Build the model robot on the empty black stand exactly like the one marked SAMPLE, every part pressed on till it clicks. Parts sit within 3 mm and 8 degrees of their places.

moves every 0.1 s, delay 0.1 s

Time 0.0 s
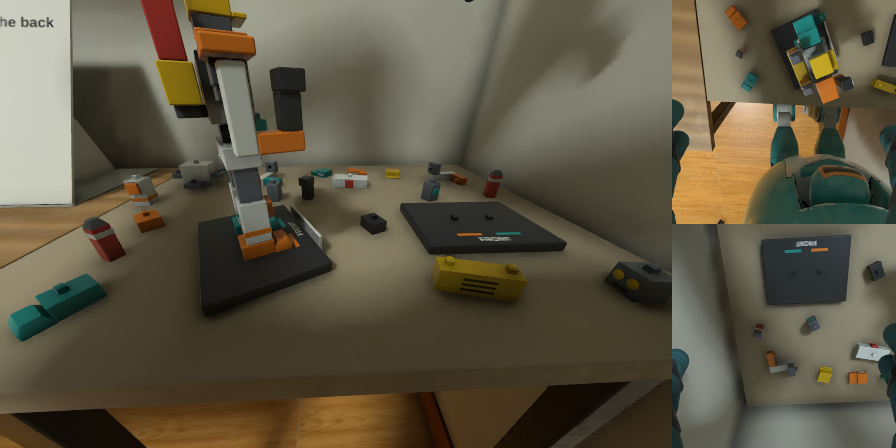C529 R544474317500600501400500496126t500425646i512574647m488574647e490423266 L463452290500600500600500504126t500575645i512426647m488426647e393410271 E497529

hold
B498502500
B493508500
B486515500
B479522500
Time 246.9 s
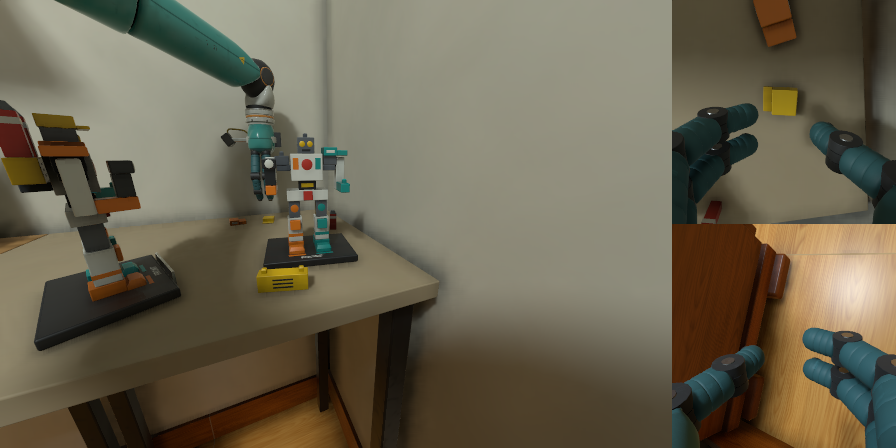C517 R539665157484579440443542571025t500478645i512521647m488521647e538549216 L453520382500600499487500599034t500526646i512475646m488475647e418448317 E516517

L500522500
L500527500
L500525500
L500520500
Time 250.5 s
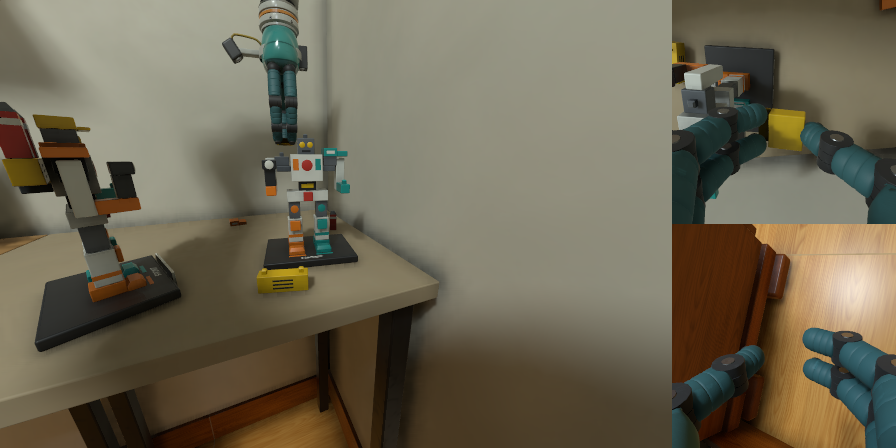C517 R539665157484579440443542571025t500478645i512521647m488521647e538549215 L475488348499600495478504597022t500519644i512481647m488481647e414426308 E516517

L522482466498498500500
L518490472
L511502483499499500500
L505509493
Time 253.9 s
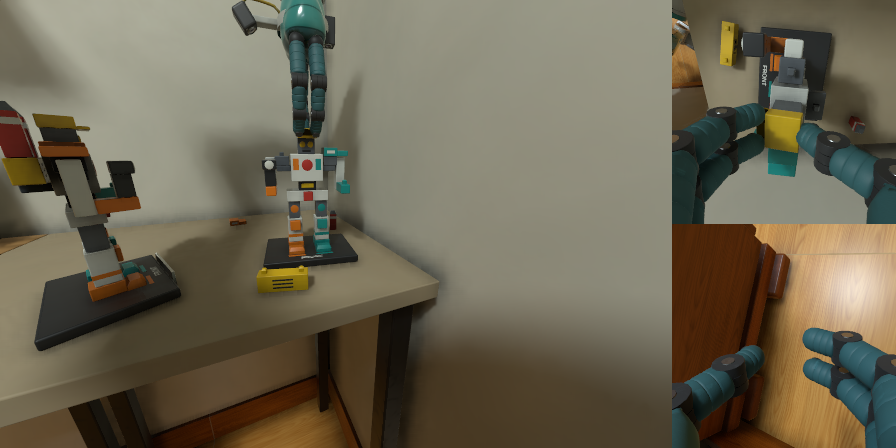C517 R539665157484579440443542571025t500478645i512521647m488521647e538549216 L483489335499600494475505597020t500516643i512479647m488479648e416424307 E516517

L501497500
hold
L500498500
hold
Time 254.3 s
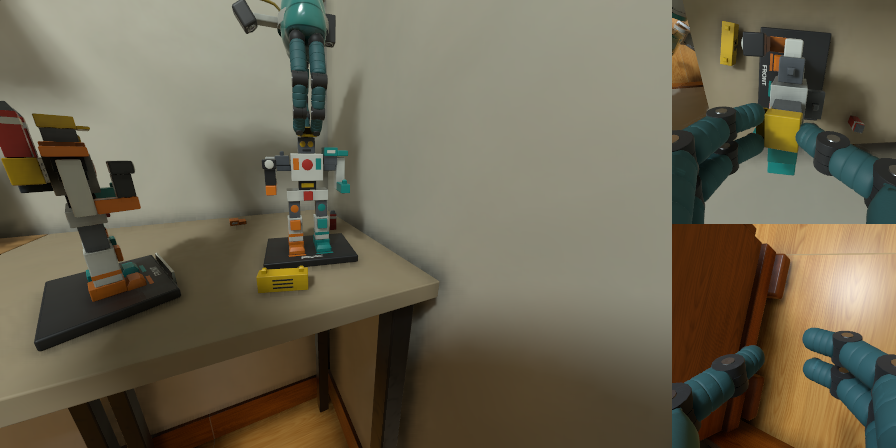C517 R539665157484579440443542571025t500478645i512521647m488521647e538549215 L484489335499600494475505597020t500516643i512479648m488479648e416424307 E516517

hold
hold
Li500528488m500528488
L500499500
L500496500
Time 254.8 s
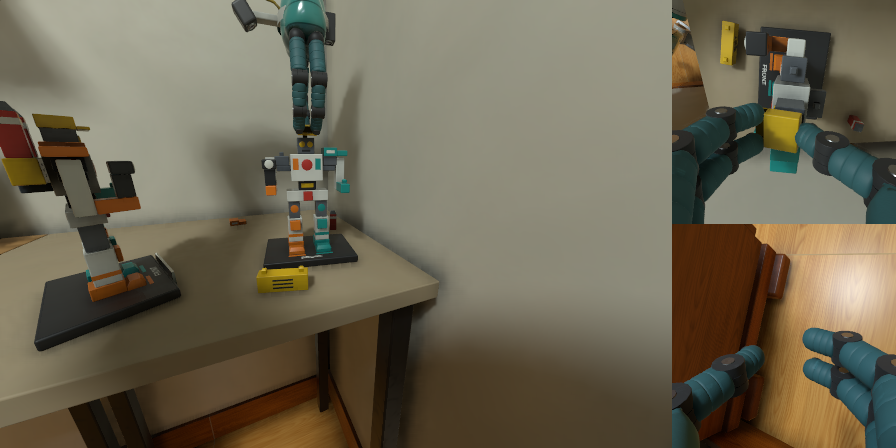C517 R539665157484579440443542571025t500478645i512521647m488521647e538549215 L484488335499600494475505597019t500515643i512479648m488479648e416424307 E516517

L501495500
hold
L500500500
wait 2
L499501501500498499500t500477489i500528487m500528487
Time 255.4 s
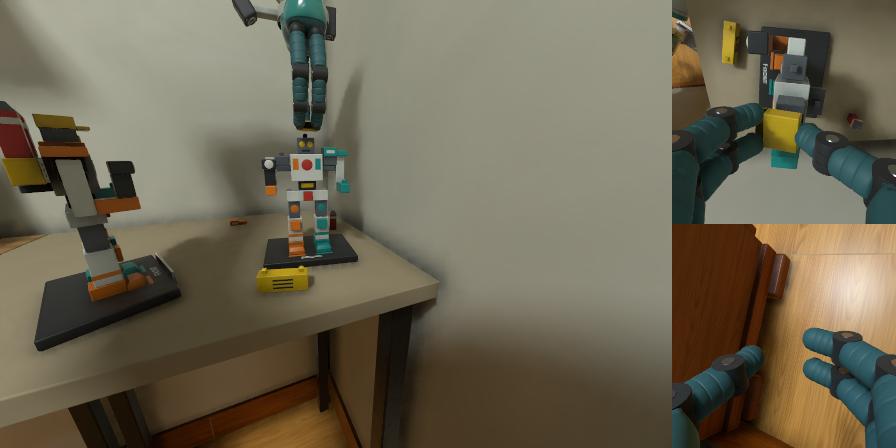C517 R539665157484579440443542571025t500478645i512521647m488521647e538549215 L484487335499600494475505597019t500515643i512479648m488479648e416423307 E516517

L498501503499496499500
L498501503499497499500
L499501502500498499500
L499503501
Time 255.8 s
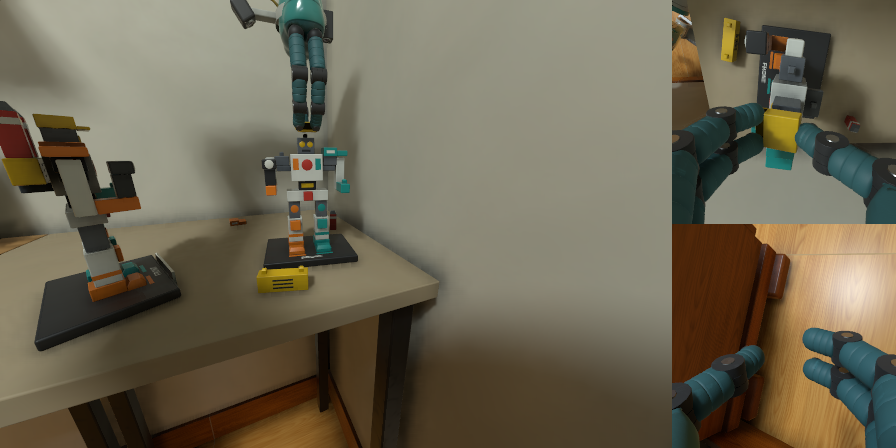C517 R539665157484579440443542571025t500478645i512521647m488521647e538549215 L483487336501600494472506596019t500515643i512479648m488479648e415424307 E516517

L499505500500499500500
L500505500
L500505500
L500506500
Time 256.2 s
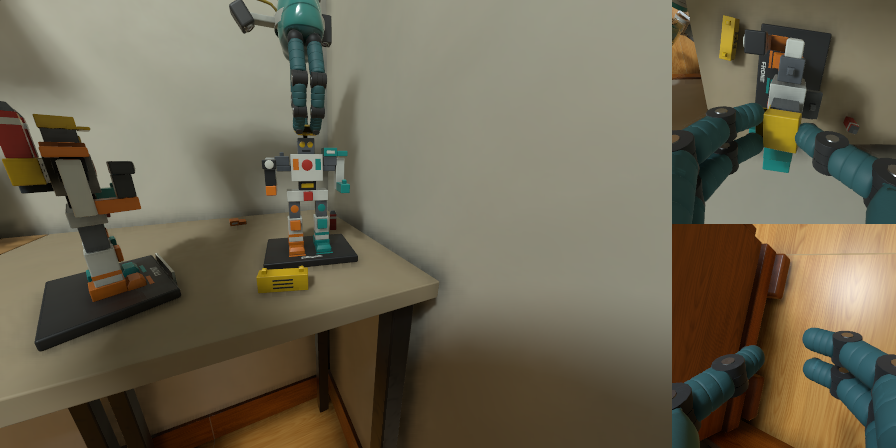C517 R539665157484579440443542571025t500478645i512521647m488521647e538549216 L483488336501600494470506595019t500515643i512479648m488479648e415424307 E516517

hold
hold
L500499500
L500495500
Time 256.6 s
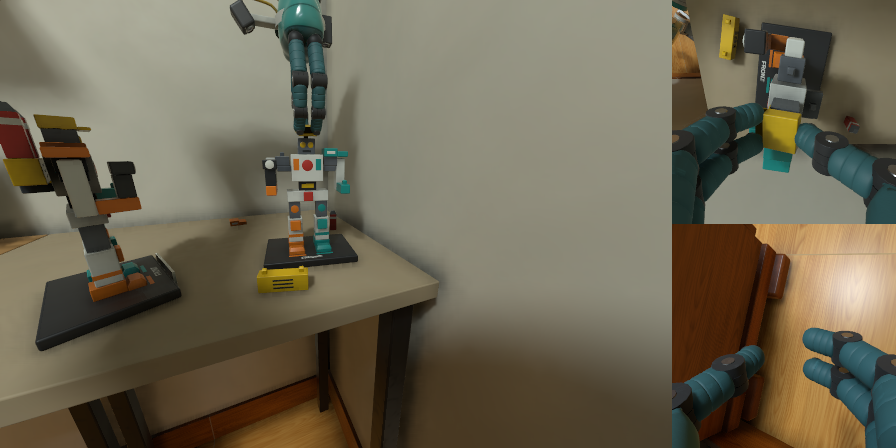C517 R539665157484579440443542571025t500478645i512521647m488521647e538549216 L483488336501600494470506595019t500515642i512479648m488479648e415424307 E516517

L501494500
hold
hold
hold
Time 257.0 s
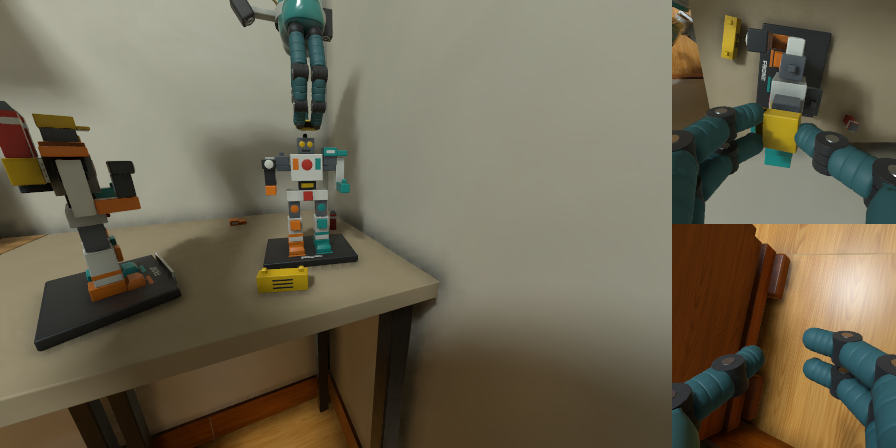C517 R539665157484579440443542571025t500478645i512521647m488521647e538549216 L483487336501600494470506595019t500515642i512479648m488479648e415424307 E516517

L499501502493503498500
L499502503487506497500
L500503503486506497500
L500503502489504498500
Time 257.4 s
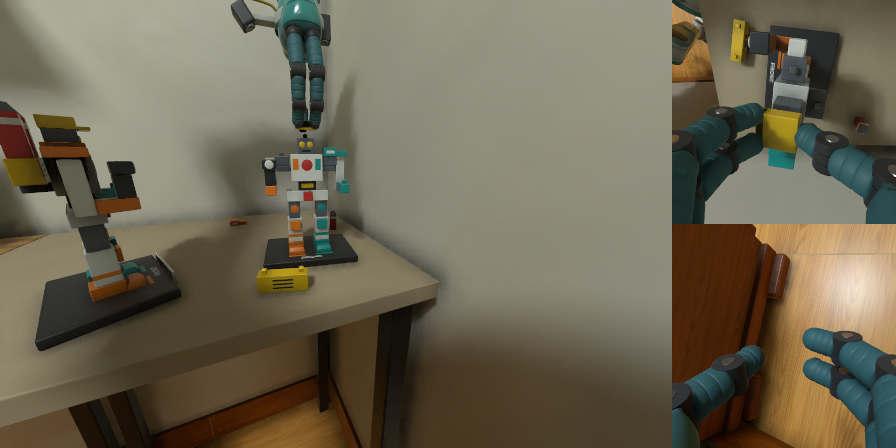C517 R539665157484579440443542570025t500478645i512521647m488521647e538549215 L483487336503598481476519595019t500515642i512479648m488479648e417427310 E516517

L500504501494502499500
L500506500
L500506500t500478490m500529486
L500506500500500500500
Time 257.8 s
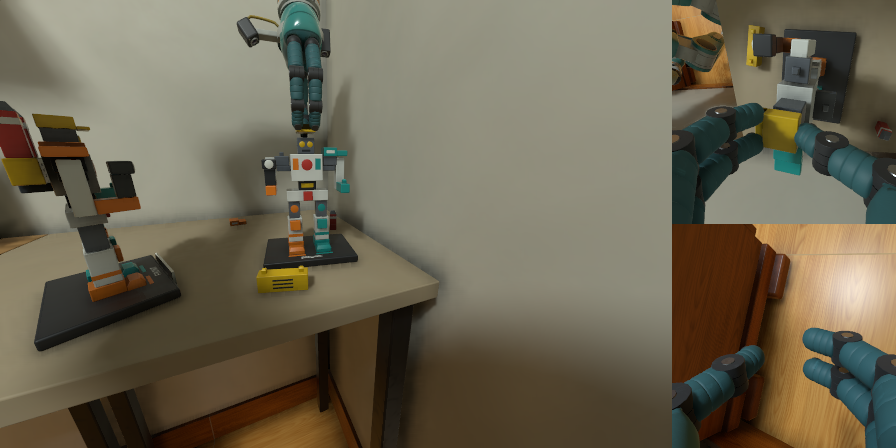C517 R539665157484579440443542571025t500478645i512521647m488521647e538549215 L483489336504596473479527594019t500515642i512479648m488479648e418429311 E516517

hold
hold
L500501500500501500500
L500502500i500529486
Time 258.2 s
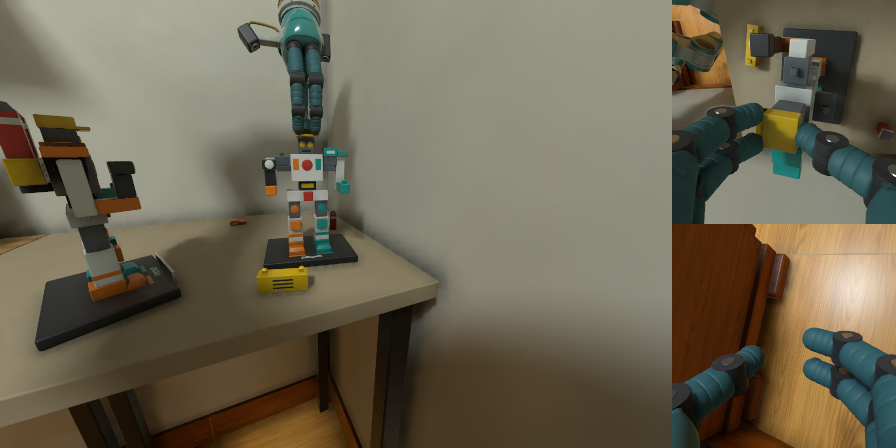C517 R539665157484579440443542571025t500478645i512521647m488521647e538549216 L483490336504596473479527594019t500515643i512479648m488479648e418430311 E516517

L500508500500501500500
L501514499
L500515499t500478490i500530486m500530486
L500515500t500475488i500529487m500529487
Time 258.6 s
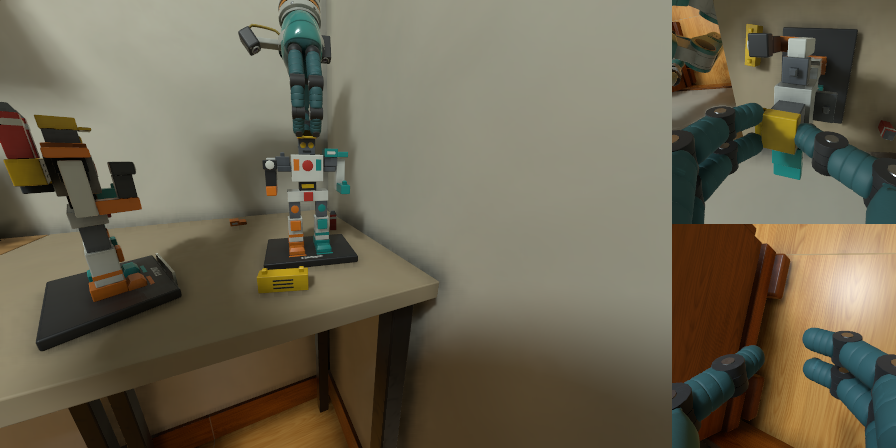C517 R539665157484579440443542571025t500478645i512521647m488521647e538549216 L484491336505596473481527594019t500514642i512478648m488478648e418430312 E516517

Lt500475487i500531486m500531486
L499513501
L499506502e501498499
L499499502
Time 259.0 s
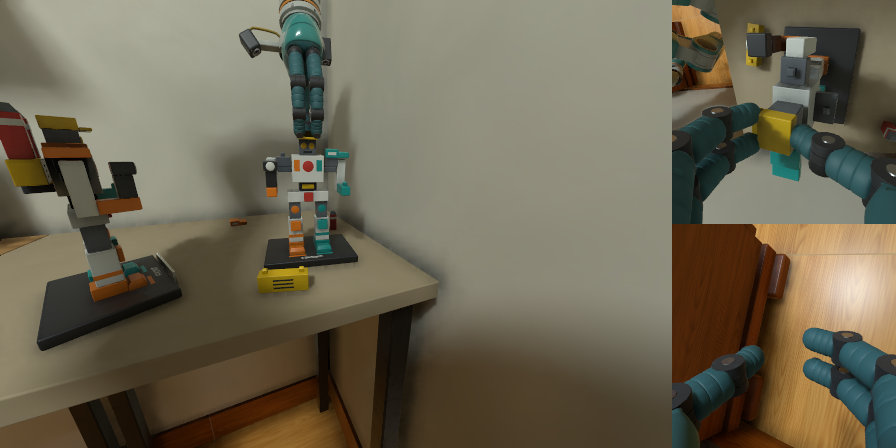C517 R539665157484579440443542571025t500478645i512521647m488521647e538549216 L484491336505596473481528594018t500512640i512476648m488477648e419430312 E516517

L500498501
hold
hold
L500497500
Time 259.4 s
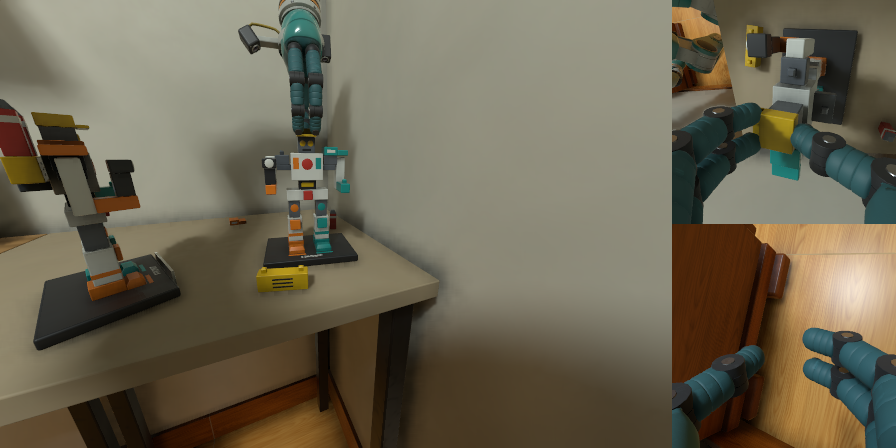C517 R539665157484579440443542571025t500478645i512521647m488521647e538549216 L483490336504596473481527594018t500513641i512477648m488477648e419429311 E516517

L500496500
hold
hold
Li500530487m500530487
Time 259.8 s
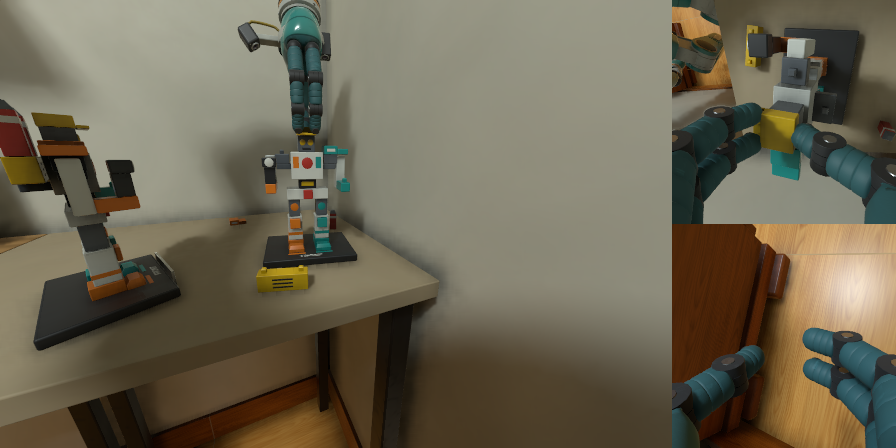C517 R539665157484579440443542571025t500478645i512521647m488521647e538549216 L483489336504596473481527594018t500513642i512477648m488477648e418429311 E516517

L500498500
Lt500481491i500523491m500523491
L500501500t500494498i500508498m500508498
L500503500t500501500i500499500m500499500
Lt500502500i500498500m500498500
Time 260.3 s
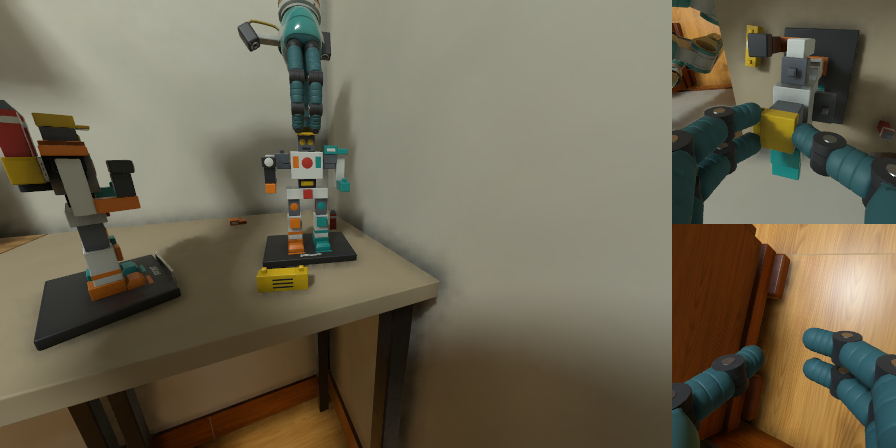C517 R539665157484579440443542571025t500478645i512521647m488521647e538549216 L483490336504596473481527594019t500514642i512477648m488477648e418429311 E516517

L501500500t500503500i500496500m500496500
L501494500t500504500i500495499m500495499
L500487500t500508502i500497499m500497499
L496477503t500510503i500500499m500500499
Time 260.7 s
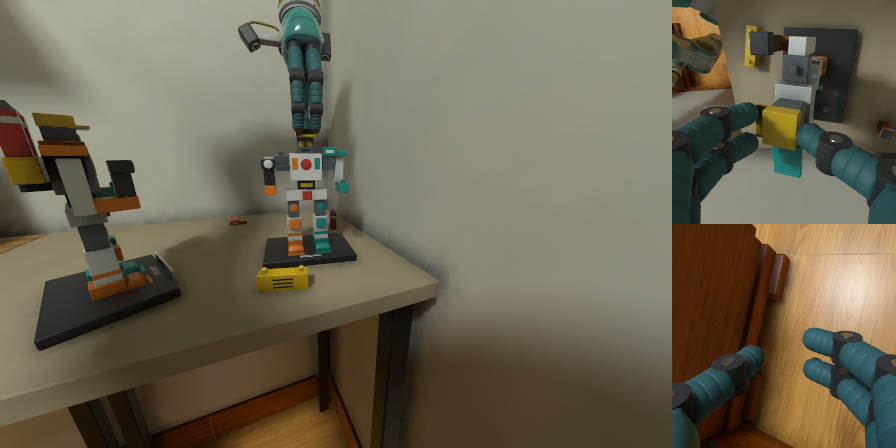C517 R539665157484579440443542570025t500478645i512521647m488521647e538549216 L483488336504596473481527594028t500519642i512473648m488473648e419428310 E516517

L490475508501499501500i500500499m500500499
L478493517503497501500i500501499
L467516526505495502500m500500499
L461530530506494503500
